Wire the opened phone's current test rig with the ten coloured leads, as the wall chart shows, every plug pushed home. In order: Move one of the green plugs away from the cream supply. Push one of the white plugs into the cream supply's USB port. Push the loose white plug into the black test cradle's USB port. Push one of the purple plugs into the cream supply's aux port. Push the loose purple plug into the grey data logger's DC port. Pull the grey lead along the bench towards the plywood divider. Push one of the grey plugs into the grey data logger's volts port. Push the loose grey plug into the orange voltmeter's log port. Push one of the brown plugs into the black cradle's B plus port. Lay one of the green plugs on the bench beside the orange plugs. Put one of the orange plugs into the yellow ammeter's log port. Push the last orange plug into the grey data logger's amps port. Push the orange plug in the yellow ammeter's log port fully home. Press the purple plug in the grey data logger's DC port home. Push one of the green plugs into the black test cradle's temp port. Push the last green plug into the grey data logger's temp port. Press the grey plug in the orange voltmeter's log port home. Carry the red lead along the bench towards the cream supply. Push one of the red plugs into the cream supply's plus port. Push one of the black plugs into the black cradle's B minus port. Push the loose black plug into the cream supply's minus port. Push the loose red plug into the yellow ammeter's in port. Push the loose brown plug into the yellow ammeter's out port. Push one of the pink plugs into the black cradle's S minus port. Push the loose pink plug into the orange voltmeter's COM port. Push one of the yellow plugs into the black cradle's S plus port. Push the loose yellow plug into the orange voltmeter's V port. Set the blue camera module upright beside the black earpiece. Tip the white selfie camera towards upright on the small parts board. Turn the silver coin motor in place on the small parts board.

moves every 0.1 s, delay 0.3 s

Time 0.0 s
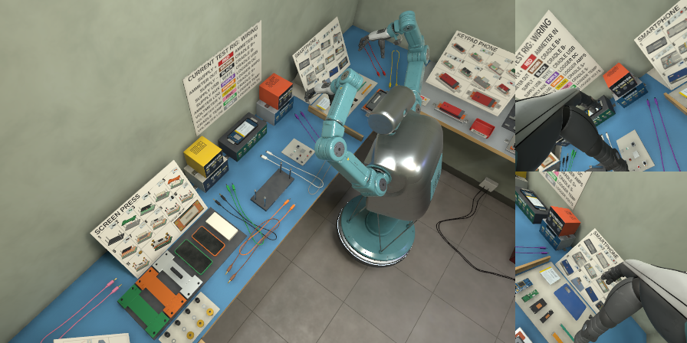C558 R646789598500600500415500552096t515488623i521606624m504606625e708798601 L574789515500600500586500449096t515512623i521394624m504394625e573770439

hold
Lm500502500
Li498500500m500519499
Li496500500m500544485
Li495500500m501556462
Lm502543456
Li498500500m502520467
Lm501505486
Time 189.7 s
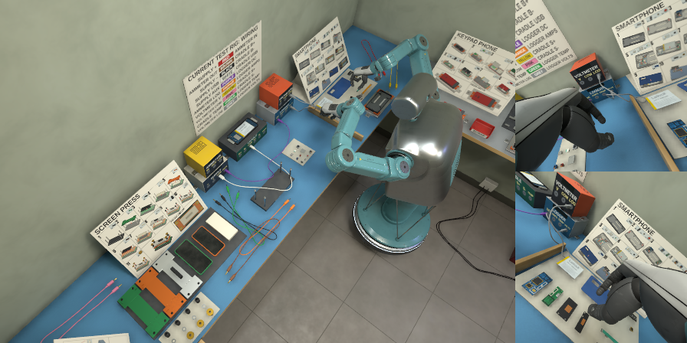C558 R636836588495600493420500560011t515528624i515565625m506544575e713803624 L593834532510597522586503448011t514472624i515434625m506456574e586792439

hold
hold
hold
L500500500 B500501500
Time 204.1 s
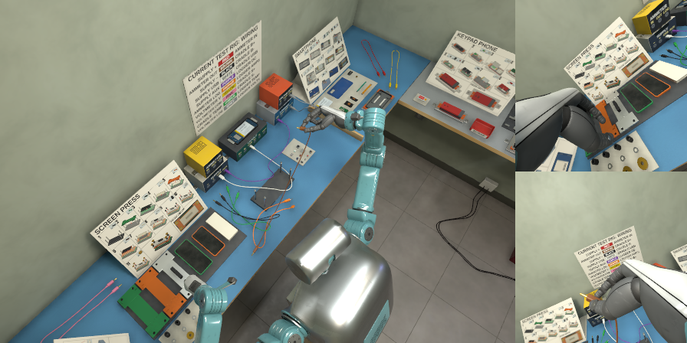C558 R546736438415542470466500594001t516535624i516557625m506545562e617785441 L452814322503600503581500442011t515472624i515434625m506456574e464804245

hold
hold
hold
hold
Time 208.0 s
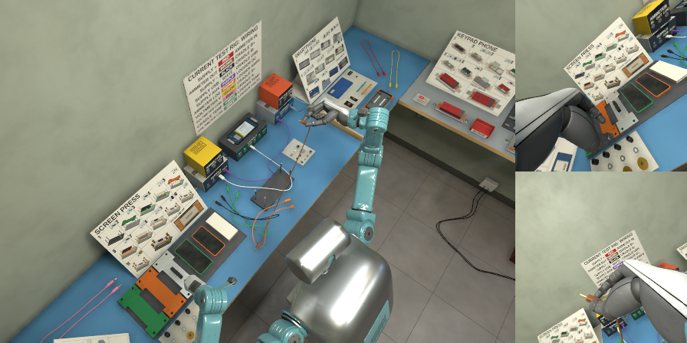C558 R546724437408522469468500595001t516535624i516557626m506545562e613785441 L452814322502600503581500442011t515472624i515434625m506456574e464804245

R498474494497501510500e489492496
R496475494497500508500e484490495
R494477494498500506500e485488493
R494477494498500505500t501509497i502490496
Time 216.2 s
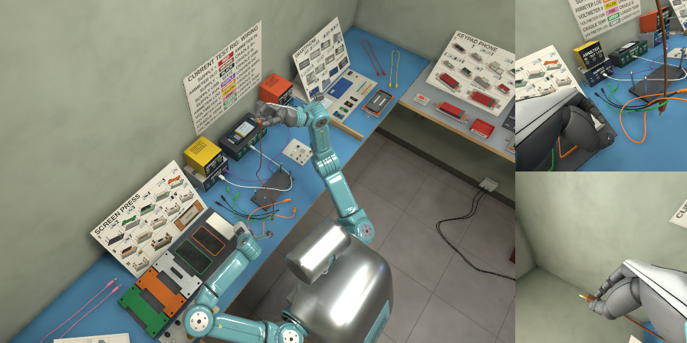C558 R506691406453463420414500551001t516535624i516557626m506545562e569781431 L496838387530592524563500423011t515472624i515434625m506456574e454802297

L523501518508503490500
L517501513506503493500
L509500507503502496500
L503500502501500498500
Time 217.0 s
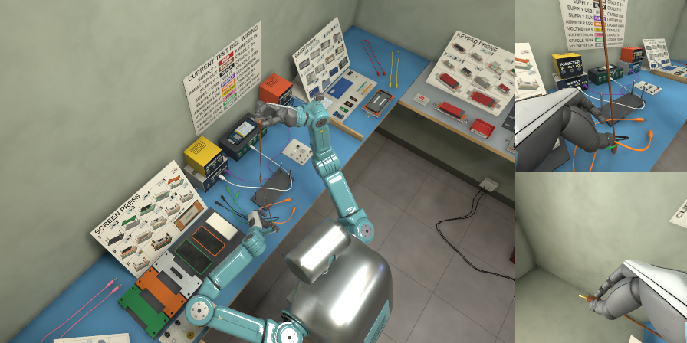C558 R506691406453463420414500551001t516535624i516557626m506545562e569781431 L512836398553577536557500418011t515472624i515434625m506456574e454808305

hold
hold
hold
hold
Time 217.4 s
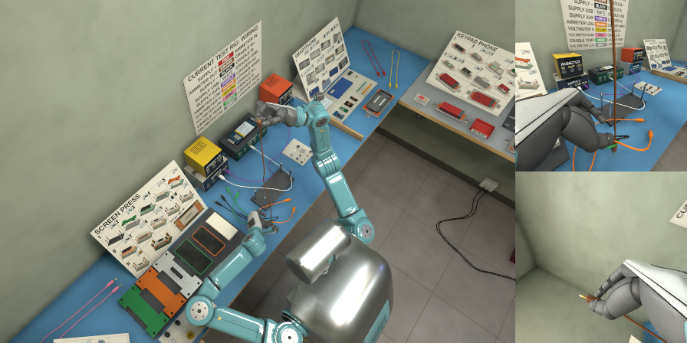C558 R506691406453463420414500551001t516535624i516557626m506545562e569781430 L512836398553577536557500418011t515472624i515434625m506456574e453808305

hold
hold
hold
hold
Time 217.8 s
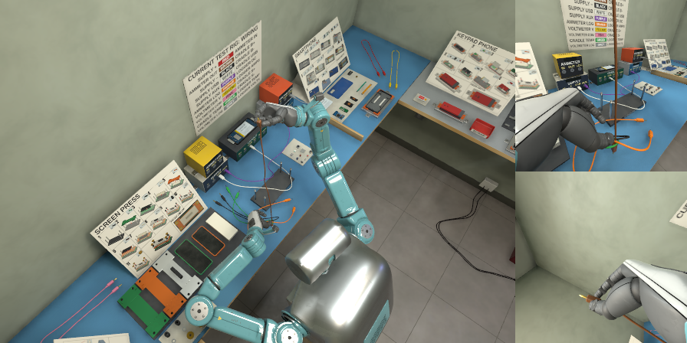C558 R506691406453463420414500551001t516535624i516557626m506545562e569781430 L512836398553577536557500418011t515472624i515434625m506456574e453808305

hold
hold
hold
hold
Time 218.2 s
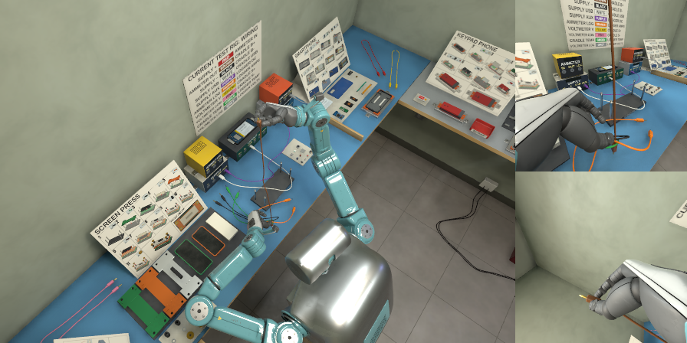C558 R506691407453463420414500551001t516535624i516557626m506545562e569781430 L512836398553577536557500418011t515472624i515434625m506456574e453808305

hold
hold
L506502501501502499500t501499500i500502500
L511504502502504498500t501496499i501503499
L512509502502504498500t501499500i500500501
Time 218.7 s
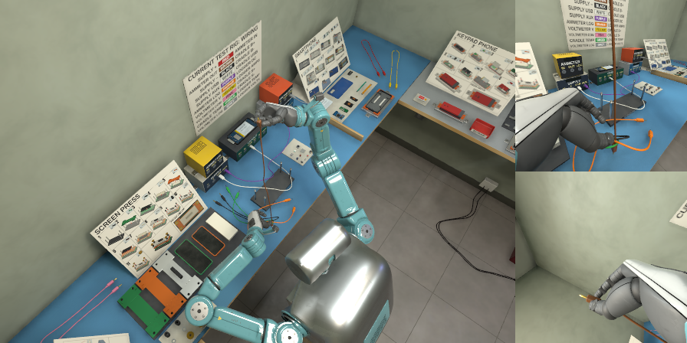C558 R506691407453463420414500551001t516535624i516557626m506545562e569781430 L512836398553577536557500418011t515472624i515434625m506456574e453808305

L509514501501503499500t500496499i500503499
L505517500t501490498i501509498m500500497
L501519500t500499500i500502500m500501500
L500520500t500496499i500504499m500500499
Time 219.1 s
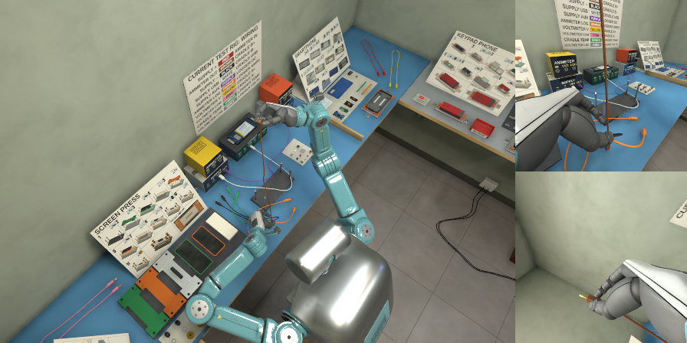C558 R506691407453463420414500551001t516535624i516557626m506545562e569781430 L517839399556575535553500415009t515469624i516435625m506456574e453812307

L500520500500500499500t499507502i499495502m500500502
L500519500i499496501
L499519500
L499520500
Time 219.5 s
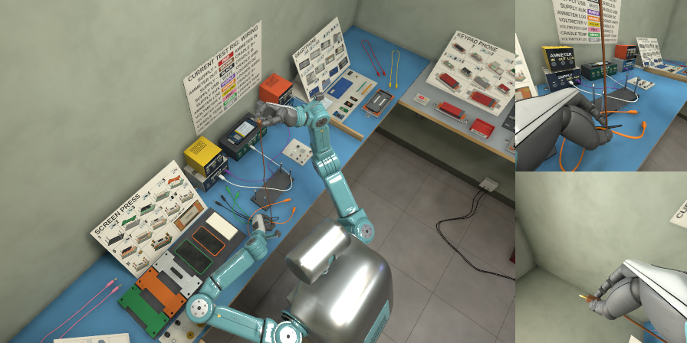C558 R506691407453463420414500551001t516535624i516557626m506545562e569781430 L517848399557574535552500415004t515467624i516439625m506457574e453818307

L499520500i500499500
L499518500e500509500
L500515499
L500509499
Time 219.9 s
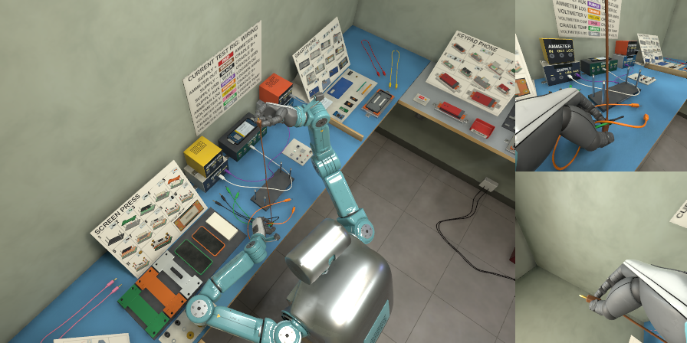C558 R506691407453463420414500551001t516535624i516557626m506545562e569781430 L517856399557574535552500415009t515470625i515436625m506456575e452824307

hold
Li499499500
hold
hold
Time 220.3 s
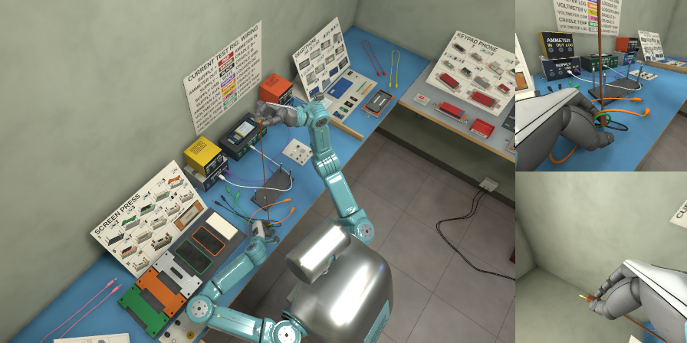C558 R506691407453463420414500551001t516535624i516557626m506545562e569781430 L517860398557574535552500415009t515471625i515436625m506456575e452826307

hold
hold
hold
R503499503498499501500 L500503501501500499500
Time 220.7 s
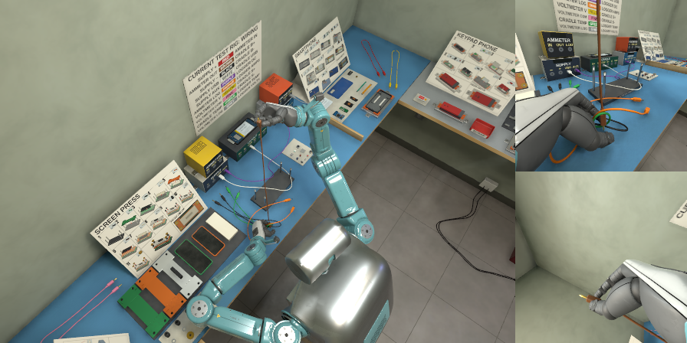C558 R506691407453463420414500551001t516535624i516557626m506545562e568781430 L517860398557574535552500415010t515471625i515436625m506456575e452826307

R506497506497498502500 L500506501502500497500m500500499
R508495509495498503500 L499509500502500496500
R510493510494498503500 L499510500503500495500
R511493512494497504500 L500510500503500496500
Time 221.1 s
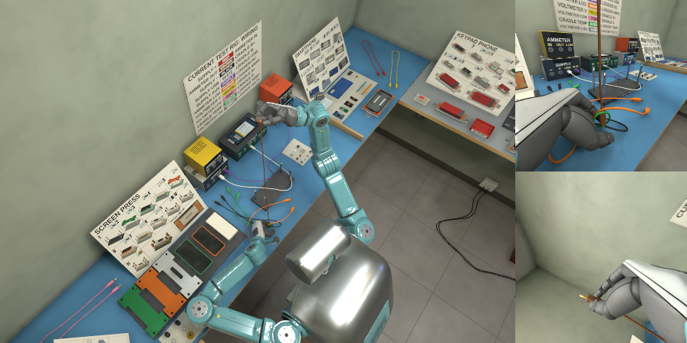C558 R507691408454460420413500550001t516535624i516557626m506545562e569781431 L517861399559573536552500415010t515471625i515436625m506456574e452828306

R512493512493497504500i502491497 L501508500502500496500
R511493512493497503500t501509497i502489496 L500505500
R511492511494497503500t501511496i502487495 Lm500500501
R509494509495498503500t501513495i502485494 L500500500
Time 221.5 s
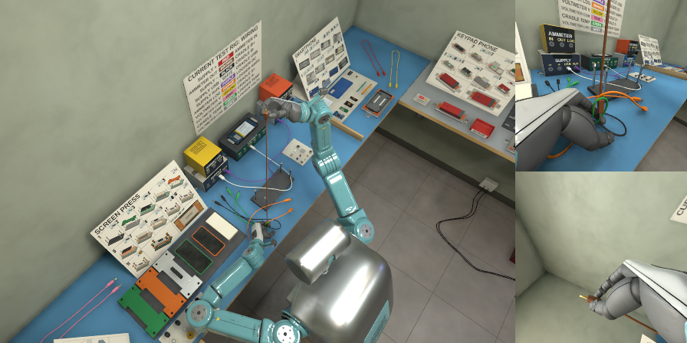C558 R513687413460450423411500546001t516535624i516557626m506545562e570783433 L517865399563567538552500415010t515471625i515436625m506456574e452834304

R507497508496498502500t501512496i502488495
R504498505497499501500t500507498i501493498
hold
hold
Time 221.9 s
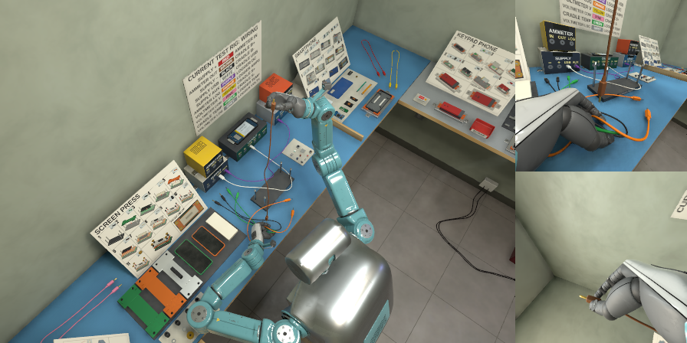C558 R516685417465443426410500543000t516535624i516556625m506545562e570784434 L517865399563567539552500415010t515471625i515435625m506456575e452835303

Rt501507498i501492497
hold
hold
hold
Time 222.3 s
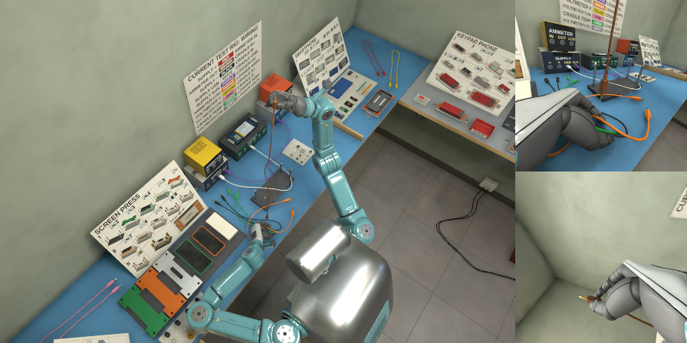C558 R517684417465443426410500543001t515535624i516556625m506545562e570784434 L517865399563567539552500415010t515471625i515435625m506456575e452835303

hold
hold
Lt500502500i500498500
R502500501500501500500
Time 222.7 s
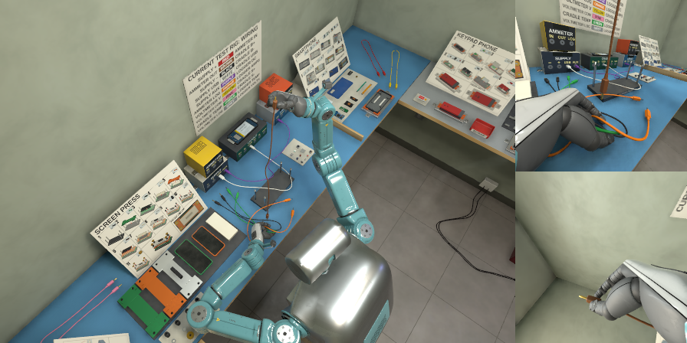C558 R517684417465443426410500543001t516535624i516556625m506545562e570784434 L517865399563567539552500415010t515471625i515435625m506456575e452834303

R504501503500502500500 Li500499500
R506501505500504500500 L500499500
R508501507500506500500 L498494499
R511501509500507500500 L496487498
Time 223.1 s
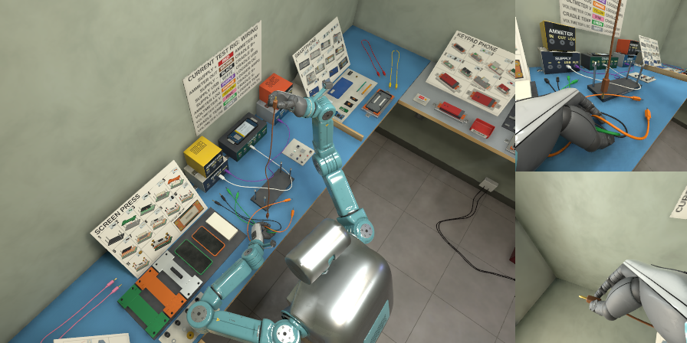C558 R517685418464443427410500544001t516535624i516556625m506545562e571784435 L517865399563567539552500415012t514472625i515434625m506456575e452834303

R515501512500509500500 L496482497
R518501514501511500500e513502507 L495479497
R521502517501512500500 L491477495499499502500
R523502519500514500500 L487477493497499504500
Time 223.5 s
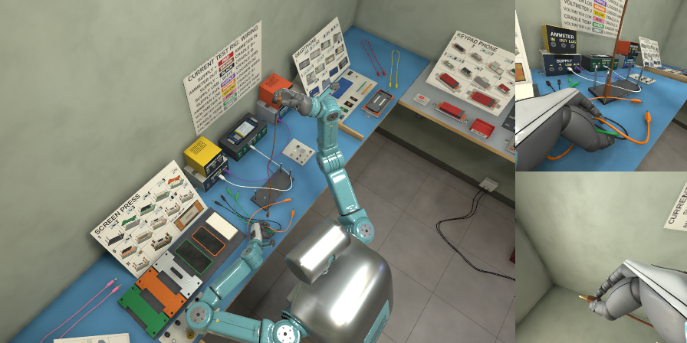C558 R523685423455443432417500555001t516535624i516556625m506545562e576785437 L515859398563567539552500415012t514473625i515434625m506456575e451831302

R526502522500516500500 L480478491494498509500e499463490
R529503524500517500500 L474480489491497513500
R532504527500519500500 L471481487489496515500
R534503530500520500500 L470481487488496515500
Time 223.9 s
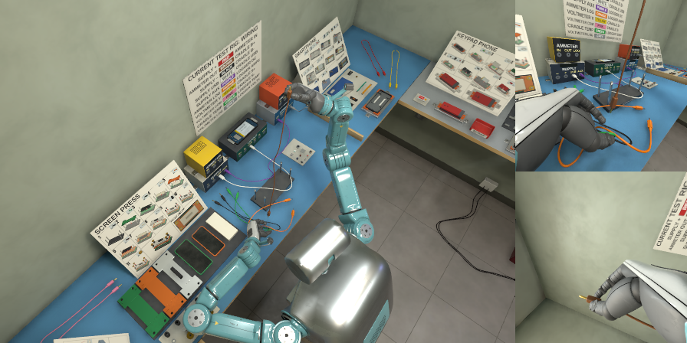C558 R531686430443443441428500569001t516535624i516556625m506545562e584787441 L510851395558573537554500416012t514473625i515434625m506456575e450820299

R536503532500521500500 L469480487488496516500
R537504534500522500500 L469481486489497516500
R539505535500522500500 L470482487489497516500
R539505536500521500500 L472483488489496515500
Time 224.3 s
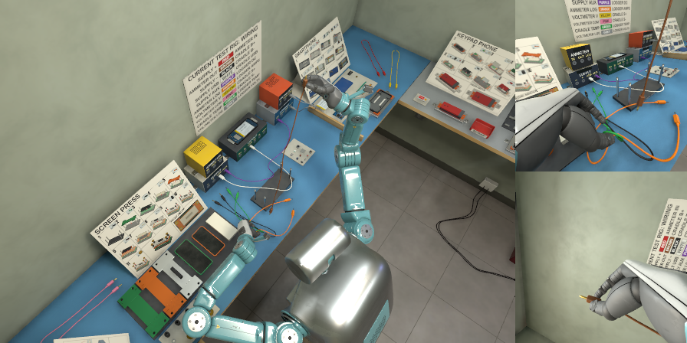C558 R547688445427443463455500589001t516535624i516556625m506545562e596788444 L494842389535590525559499420013t515473625i515434625m506456575e452805295

R539505537500521500500 L477486490491497512500
R538505538500520500500 L483490493493498509500e506484498
R537505537500519500500 L491495496e505489500
R537505537500519500500 L498498499499499502500e502496501
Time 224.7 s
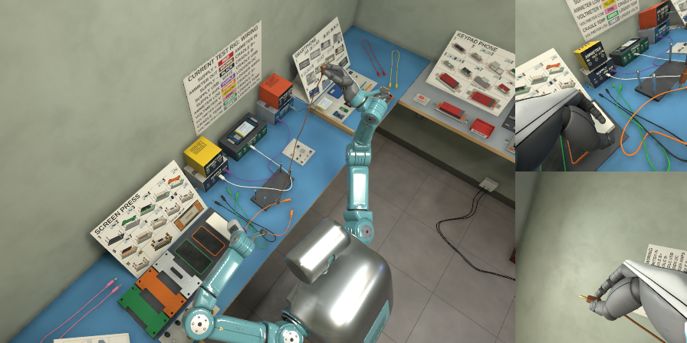C558 R561690460420442484481500598001t516535624i516556625m506545562e606791445 L484837384518597514563500422013t515473625i515434625m506456575e455796293

R535505535500518500500
R532505533500516500500
R529504531500514500500 L500500500
R527504529499513500500
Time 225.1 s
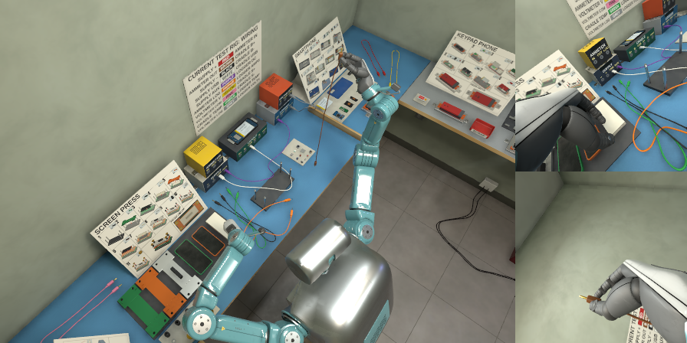C558 R578692478419443508511499599001t516535624i516556625m506545562e614793446 L481835383513598511564500423013t515473625i515434625m506456575e456794293

R524504526499512500500
R522503523500511500500
R519503520500509501500
R516503517500508501500t502507498
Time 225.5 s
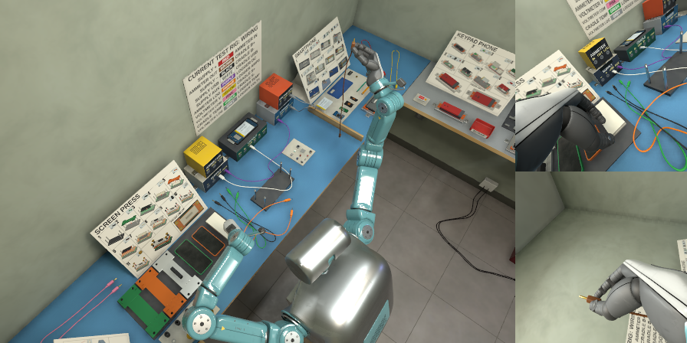C558 R588694489421443522527500596001t516535624i516556625m506545562e617794445 L481835383513598511564500423013t515473625i515434625m506456575e456794293

R513502514500507500500
R511501512500505500500
R509501509500504500500
R506501506500503500500
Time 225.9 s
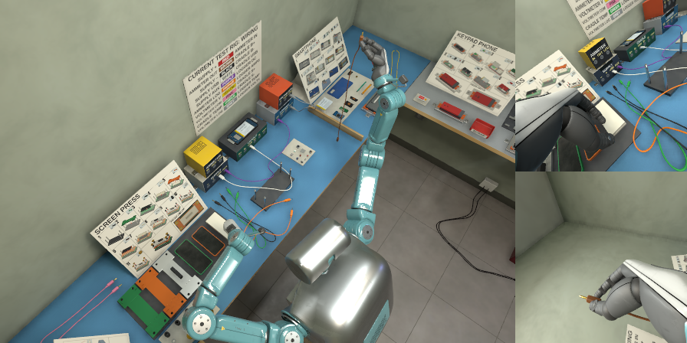C558 R596695497424443531538500592001t516535624i516556625m506545562e619795445 L481835383513598511564500423013t515473625i515434625m506456575e456794293

R503501504500502501500
R502500502
R501500501500501500500
hold
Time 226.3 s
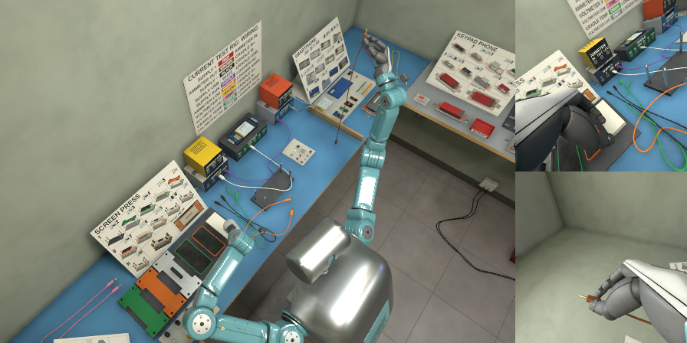C558 R599695500426442535542500591001t516535624i516556625m506545562e619795445 L481835383513598511564500423013t515473625i515434625m506456575e456794293

hold
hold
hold
hold
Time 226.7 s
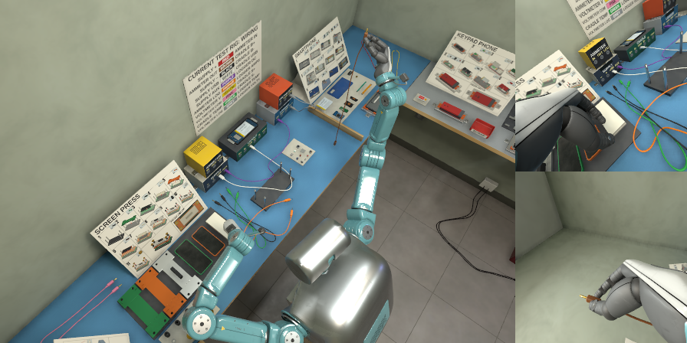C558 R599695500426443535543500590001t516535624i516556625m506545562e619795445 L481835383513598511564500423013t515473625i515434625m506456575e456794293

hold
hold
hold
hold
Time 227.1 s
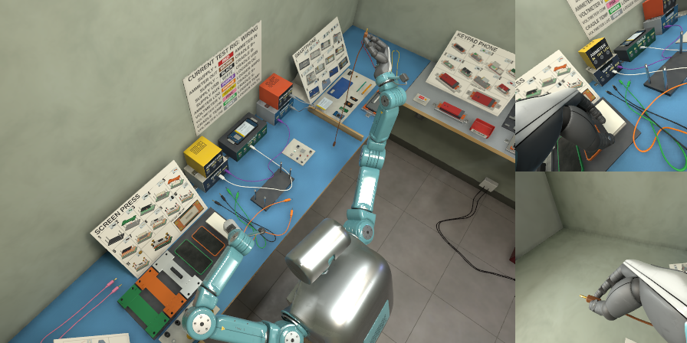C558 R599695500426443535543500590001t516535624i516556625m506545562e619795445 L481835383513598511564500423013t515473625i515434625m506456575e456794293

hold
hold
hold
hold
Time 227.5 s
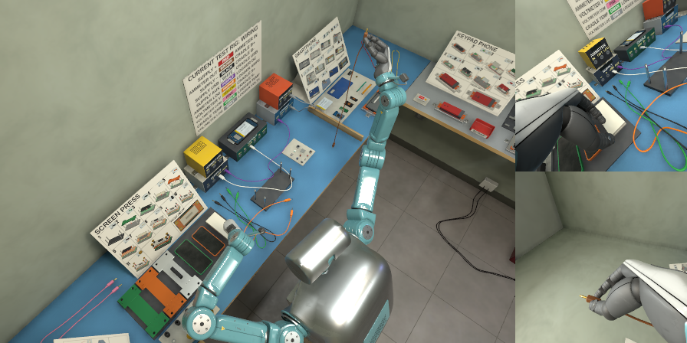C558 R599695500426443535543500590001t516535624i516556625m506545562e619795445 L481835383513598511564500423013t515473625i515434625m506456575e456794293

hold
hold
hold
hold
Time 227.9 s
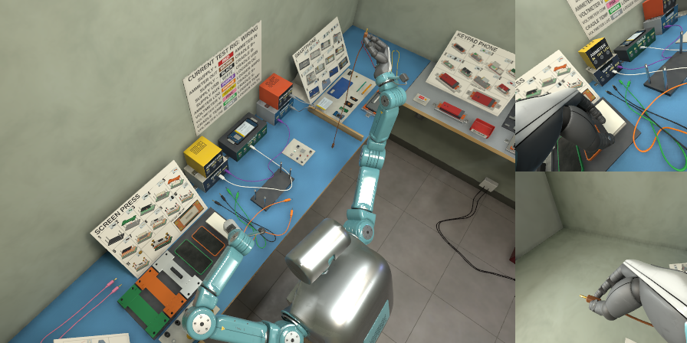C558 R599695500426443535543500590001t516535624i516556625m506545562e619795445 L481835383513598511564500423013t515473625i515434625m506456575e456794293

hold
hold
hold
hold
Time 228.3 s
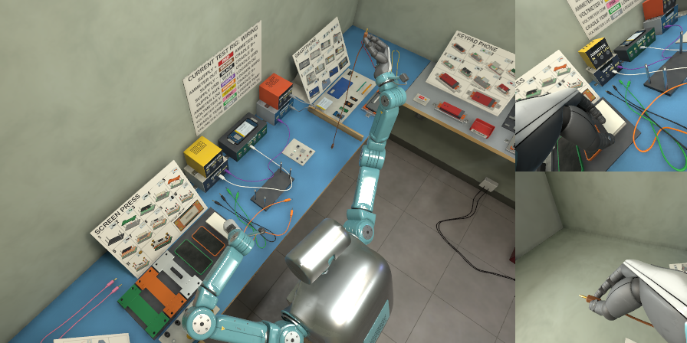C558 R599695500426443535543500590001t516535624i516556625m506545562e619795445 L481835383513598511564500423013t515473625i515434625m506456575e456794293

hold
hold
hold
hold
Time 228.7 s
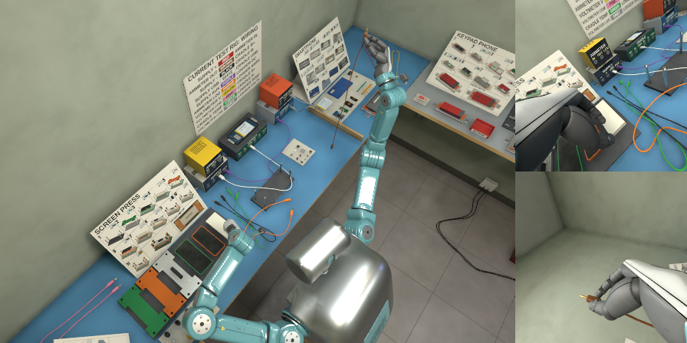C558 R599695500426443535543500590001t516535624i516556625m506545562e619795445 L481835383513598511564500423013t515473625i515434625m506456575e456794293

hold
hold
hold
hold
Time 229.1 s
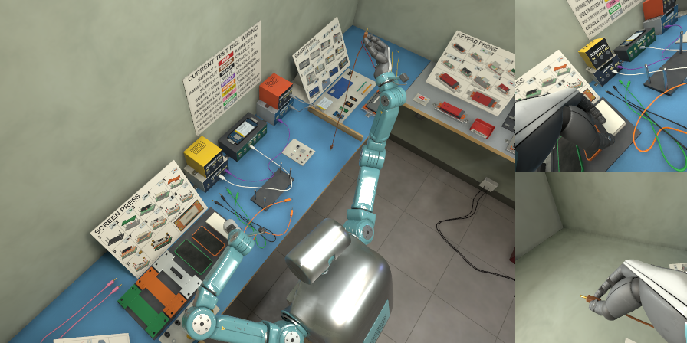C558 R599695500426443535543500590001t516535624i516556625m506545562e619795445 L481835383513598511564500423013t515473625i515434625m506456575e456794293

hold
hold
hold
hold
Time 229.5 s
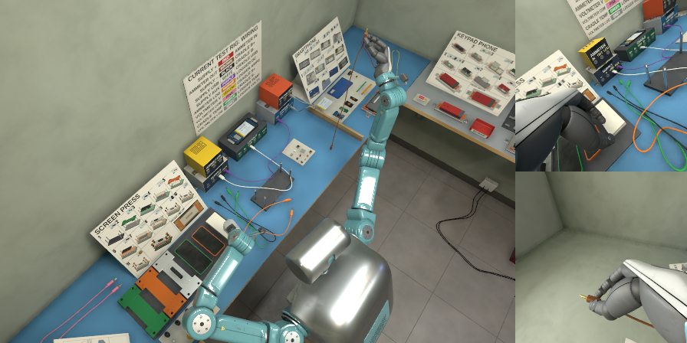C558 R599695500426443535543500590001t516535624i516556625m506545562e619795445 L481835383513598511564500423013t515473625i515434625m506456575e456794293

hold
hold
Rt500508498i501493498
hold
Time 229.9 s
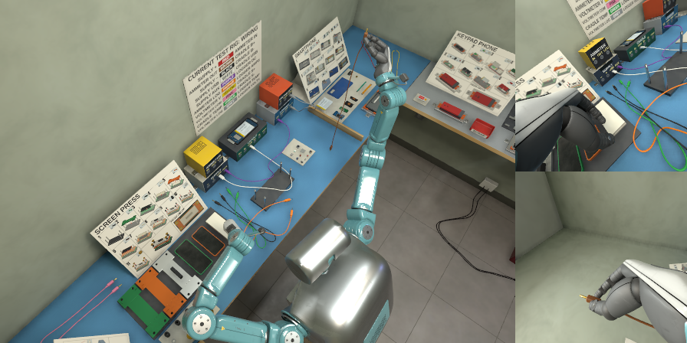C558 R599695500426443535543500590001t516535624i516556625m506545562e619795445 L481835383513598511564500423013t515473625i515434625m506456575e456794293

hold
hold
hold
R502505497499499498500
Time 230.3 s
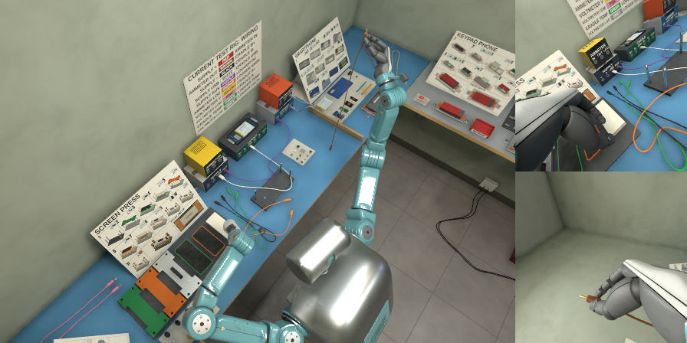C558 R599695500426443535543500590001t516535624i516557626m506545562e619795445 L481835383513598511564500423013t515473625i515434625m506456575e456794293

R503510494498498497500
R505515491498498495500
R504518489498497493500
R501520486497496493500i502491497
